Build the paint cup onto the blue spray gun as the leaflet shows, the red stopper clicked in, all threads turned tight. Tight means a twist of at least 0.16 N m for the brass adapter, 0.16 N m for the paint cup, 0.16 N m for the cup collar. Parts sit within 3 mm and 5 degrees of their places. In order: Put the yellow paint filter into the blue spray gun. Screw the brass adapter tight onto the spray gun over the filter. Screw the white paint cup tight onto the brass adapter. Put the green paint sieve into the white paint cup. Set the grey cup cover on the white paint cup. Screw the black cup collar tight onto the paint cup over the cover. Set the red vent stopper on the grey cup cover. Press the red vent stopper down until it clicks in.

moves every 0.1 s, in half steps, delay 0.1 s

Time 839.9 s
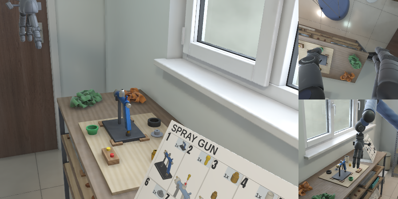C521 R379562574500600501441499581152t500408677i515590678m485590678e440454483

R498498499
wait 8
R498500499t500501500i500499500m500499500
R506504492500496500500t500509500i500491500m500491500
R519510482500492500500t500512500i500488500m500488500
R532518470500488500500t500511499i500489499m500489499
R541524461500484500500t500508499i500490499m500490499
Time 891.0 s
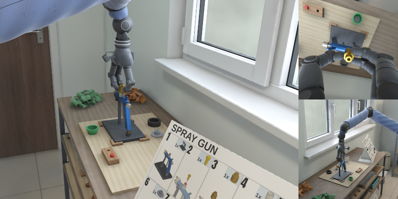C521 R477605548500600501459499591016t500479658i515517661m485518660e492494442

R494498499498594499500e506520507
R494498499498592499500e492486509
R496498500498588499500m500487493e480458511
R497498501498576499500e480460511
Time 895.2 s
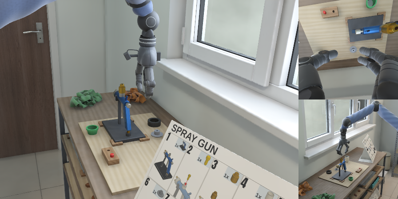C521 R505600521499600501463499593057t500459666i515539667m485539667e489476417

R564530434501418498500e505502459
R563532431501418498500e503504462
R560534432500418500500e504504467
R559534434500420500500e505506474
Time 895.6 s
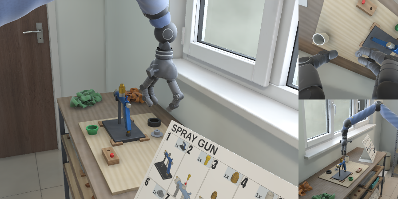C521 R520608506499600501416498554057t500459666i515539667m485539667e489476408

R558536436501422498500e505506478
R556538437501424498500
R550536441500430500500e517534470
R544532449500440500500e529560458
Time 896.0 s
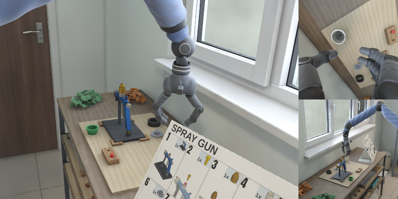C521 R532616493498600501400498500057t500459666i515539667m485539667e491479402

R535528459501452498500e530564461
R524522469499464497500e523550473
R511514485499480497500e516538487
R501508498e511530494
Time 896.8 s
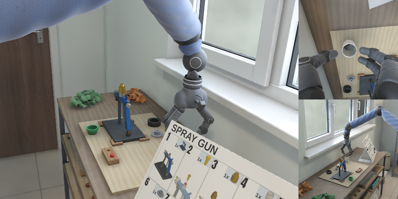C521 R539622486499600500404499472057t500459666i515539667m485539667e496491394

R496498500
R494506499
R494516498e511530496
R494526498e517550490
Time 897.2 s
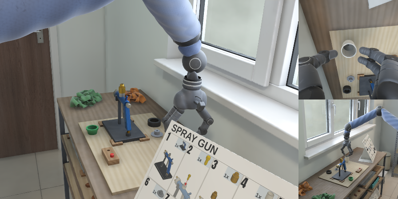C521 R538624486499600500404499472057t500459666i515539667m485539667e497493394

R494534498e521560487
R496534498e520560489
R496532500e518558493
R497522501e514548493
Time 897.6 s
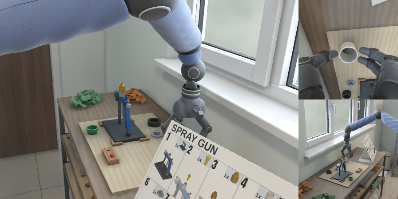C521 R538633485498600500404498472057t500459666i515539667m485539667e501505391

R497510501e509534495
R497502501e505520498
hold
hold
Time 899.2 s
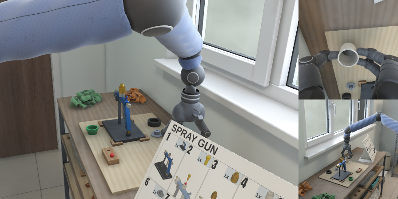C521 R538634485499600500404499472042t500465661i515530659m485531659e502509390

hold
hold
hold
R497492501
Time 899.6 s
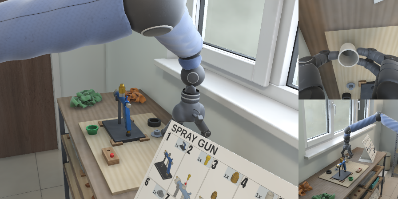C521 R538634485499600500404499472042t500466659i515531660m485531660e502509390

R497484501
R498474499
R496466500500498500500
R486458511500488500500
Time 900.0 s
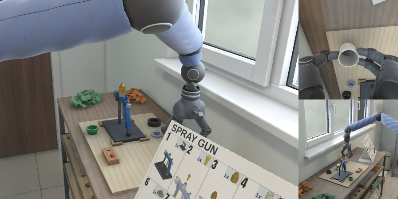C521 R538630485499600500404499472042t500466659i515531660m485531660e501507389

R475454522498474499500
R465448535498460499500
R454442545500450500500e489460535
R446440553500438500500e486452542
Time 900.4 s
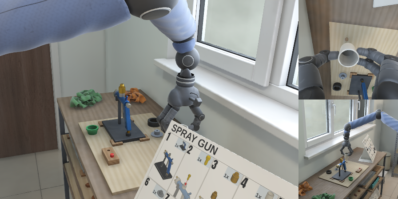C521 R530618494499600499419499442042t500466659i515531660m485531660e499499394

R440436559500430500500e484450552
R432434566499424502500e482448557
R429432572499418502500e477444564
R426432575499414502500
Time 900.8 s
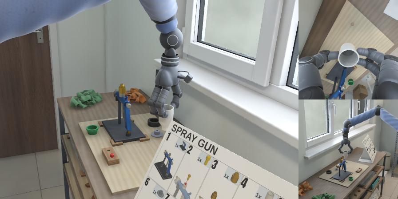C521 R517606506500600498458498409042t500466659i515531660m485531660e495486406

R423432578499412502500
R423434578500410500500
R423436578500410500500e461442570
R423440576500414500500e456442570
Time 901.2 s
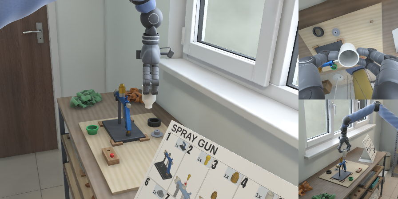C521 R501592523502600498524497403042t500466659i515531660m485531660e486473421

R427442573500416500500e456450566
R431448568499420502500e457458560
R436454562499428502500e459462554
R442462558500436500500e463468549
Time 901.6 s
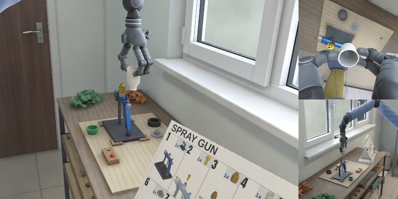C521 R486581538503600498575496434042t500466659i515531660m485531660e476461434

R448470549500444500500e469476541
R459478539502456501500e476484531
R470486528502468501500
R483496514500484500500
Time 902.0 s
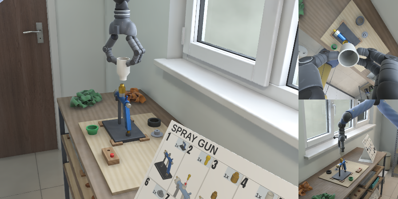C521 R477577548504600499594496465042t500466659i515531660m485531660e469456442

R493502506
hold
R497498501502500501500
hold
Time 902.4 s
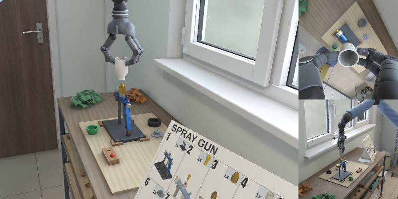C521 R477577548504600499594496465042t500466659i515531660m485531660e469457442

hold
R497504501
R499510502499500497500
R500514500
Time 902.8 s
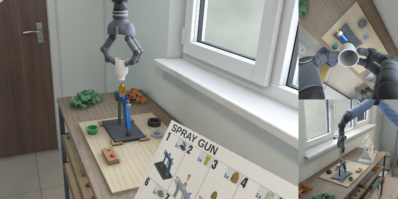C521 R477579548504600499594496465042t500466659i515531660m485531660e470457443

R497514501499500497500
R497512501
R496510500
R496508498
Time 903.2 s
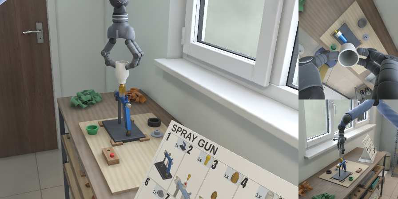C521 R477582548505600499594495465042t500466659i515531660m485531660e470458444

R497506501
R497506501
R496508500
R496506500
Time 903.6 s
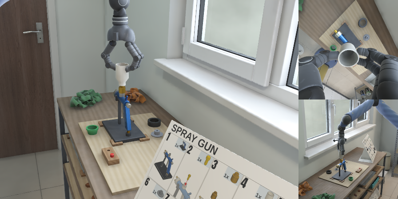C521 R477584548505600499594495465042t500466659i515531660m485531660e471460445

R497502501
R497500501
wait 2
R497500501500544500500
R498498499500588500500
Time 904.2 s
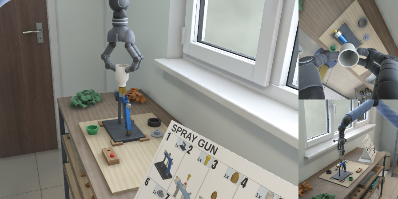C521 R477585548505600499592495462042t500466659i515531660m485531660e472461445

R498498499500602500500
R498498499500604500500e523534508
R498498499500602500500
R498498499498600499500
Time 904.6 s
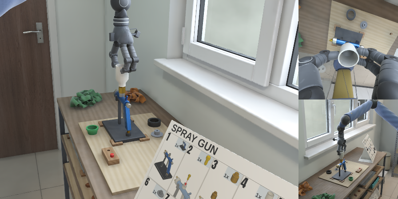C521 R477585548502600496540496408042t500466659i515530660m485531660e477468445

R498498499498600499500
R497498501500600500500e523534497
R496498498500598500500
R496498498500598500500
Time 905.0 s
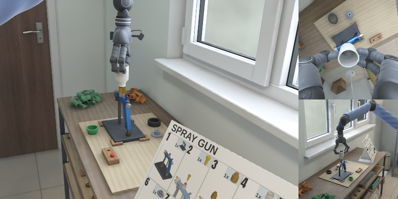C521 R477585548499600496467495406042t500466659i515530660m485531660e482475444

R498498499500600500500
R498498499500598500500e521532492
R496498500498596499500
R496498500500594500500
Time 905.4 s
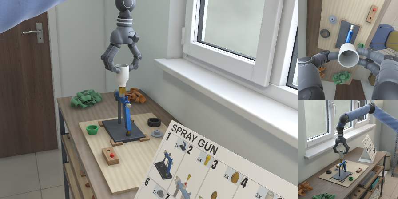C521 R477585548496600498412495453042t500466659i515530660m485530660e487482442

R496498498500594500500
R496498498500594500500e516528487
R496498500500590500500
R496498500500586500500e502498490
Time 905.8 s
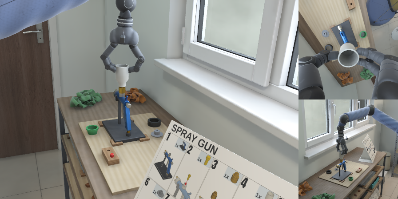C521 R477585548495600501403495522042t500466659i515530660m485530660e491488438

R496498500500586500500e497490492
R496498500500590500500
R496498500500592500500
R496498500500590500500e510518498
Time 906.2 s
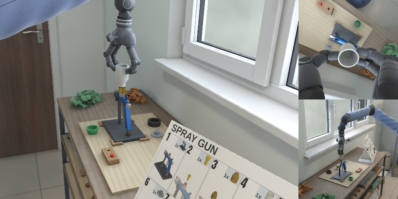C521 R477585548496600505437494578042t500466659i515530660m485531660e492489436

R496498500500586500500e496488500
R496498500500586500500e493484501
R496498500498588499500
R496498500500592500500e504514506
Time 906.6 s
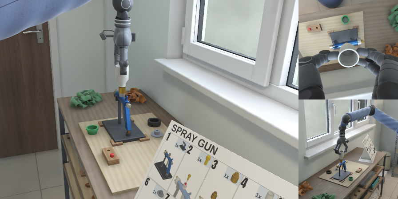C521 R477585548500600506498494600042t500466659i515530660m485531660e491487436

R495498502500592500500e492488508
R496498500500588500500e489482510
R495498502498578499500t500508497i500494498m500495499
R497498501500548500500t500503499i500498500m500498500
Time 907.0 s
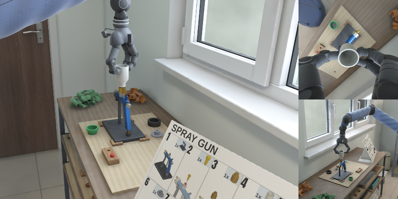C521 R477585548503600505561494579042t500466659i515530660m485531660e490485438

R497498501500518500500t500499500i500501500m500501500
R496498500t500498500i500502500m500502500
Rt500497501i500503500m500503500
Rt500496504i500504502m500504503
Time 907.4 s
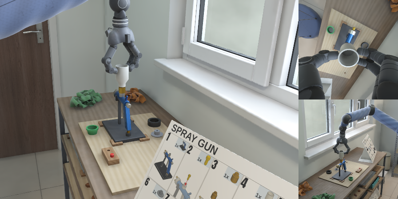C521 R477585548503600504572494569046t500464659i515532660m485533660e490486438

Rt500496505i500505505m500505505
Rt500500502i500504504
hold
hold
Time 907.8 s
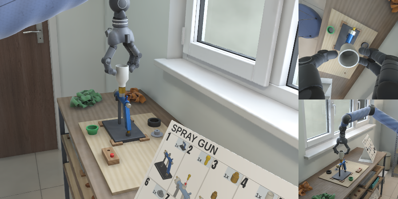C521 R477585548503600504572495570055t500461663i515538665m485538665e490486438

Rm500499500
Rt500499501
hold
hold
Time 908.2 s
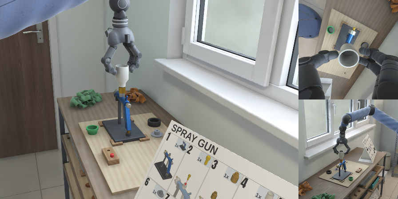C521 R477585548503600504572495570054t500461663i515538665m485538665e490486438

R496498498500460500500e489476495
R496498498500422500500
R496494498500406500500e490478493
R498498499500406500500
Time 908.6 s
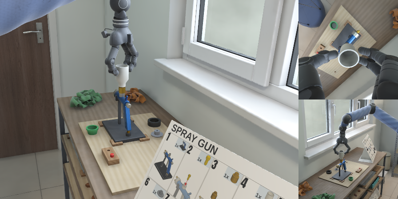C521 R476585548501600505533495594054t500461664i515538665m485538665e488481437

R499496502500406500500e491482500
R497498501498406499500
R496496500498406499500
R496498500500408500500e486480507
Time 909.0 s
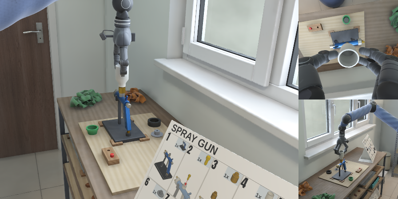C521 R477585548498600504463496593054t500461664i515538665m485538665e485476437

R498498499500408500500
R498496499501406498500
R500496500501404498500e479474513
R497498501498402499500
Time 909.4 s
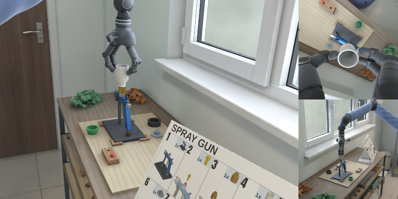C521 R477585548497600502411496546054t500461664i515538665m485538665e481470439

R497496501499402497500e474470519
R497498501501402498500
R498498499501404498500e475472513
R498498499501402498500
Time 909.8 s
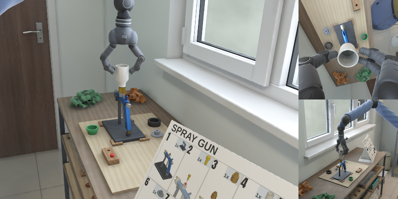C521 R477585548498600500403498474054t500461664i515538665m485538665e475463442

R497496501501400498500e469468515
R497496503500398500500
R497496501500398500500e469470515
R497498501502398501500
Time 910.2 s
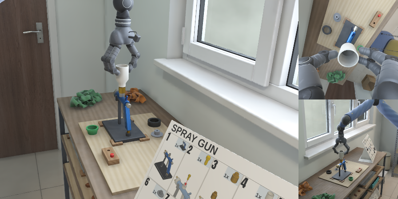C521 R477585548499600498449498414054t500461664i515538665m485538665e468456445

R497498501503398499500e469472511
R497498501503398499500
R496496500502398501500e467472512
R496496500502398501500
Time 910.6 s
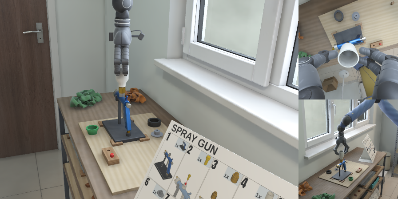C521 R477585548500600500523499403054t500461664i515538665m485538665e460449447

R497496501502398501500
R497498501502400501500t500501498i500498497m500499497e467478516
R497498501502428501500t500505495i500495495m500495495
Ri500495496
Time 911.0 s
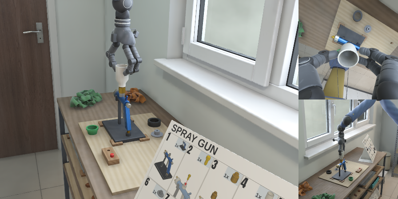C521 R477585548500600500580500440050t500463661i515535662m485535662e453443450

R498496499500494500500i500496498m500496498
Rt500497503i500499500m500501500
Rt500500503i500498499m500499500
R496496500t500506501i500495498m500496499
